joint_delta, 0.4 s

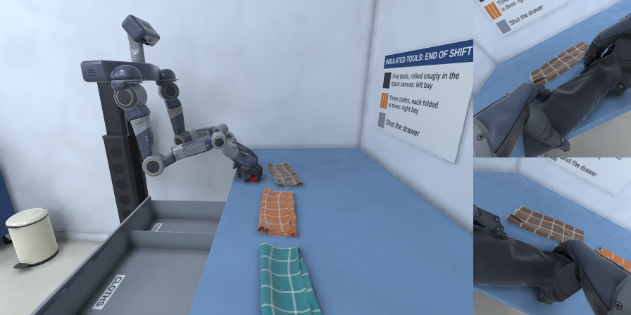R joints -1 16 -12 88 7 -61 17, 550 -80 839, 6 26 -96, 100 0 6, 82, tips 15 -2 124, 21 95 125, 4 95 125, -13 96 122, -28 96 107. L joints 33 14 -57 94 4 -56 31, 521 63 834, 11 -26 -96, -99 0 -11, 96, tips 15 12 123, 21 -100 126, 4 -106 125, -13 -107 121, -28 -103 103. Torso joints 612. Base. Camera 631 -1213 1282, -12 95 -30, 99 11 -4

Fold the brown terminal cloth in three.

R500479499524495496502501t500500500i500500500m500500500r500499500l500501500 L526447497513467549468499t500499501i500507501m500501500r500501500l500498500 B500500500
